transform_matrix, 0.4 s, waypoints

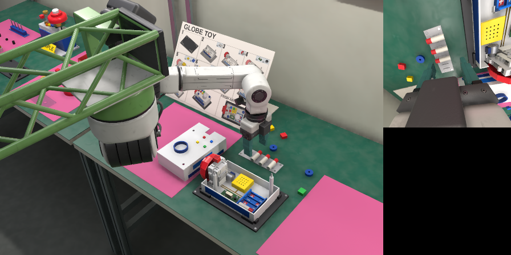R 798 91 67, -1 0 -100, -100 -7 1, 62. Base. Camera 25 -686 1068, 43 64 -64, 78 -62 -8
matrix: 0.070 -0.998 -0.010 0.798 -0.998 -0.070 -0.004 0.091 0.003 0.010 -1.000 0.067; gripper: 0.062
base: 0.000 0.000 0.000

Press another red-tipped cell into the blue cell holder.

matrix: 0.180 -0.984 -0.004 0.812 -0.984 -0.180 0.002 0.101 -0.003 0.004 -1.000 0.040
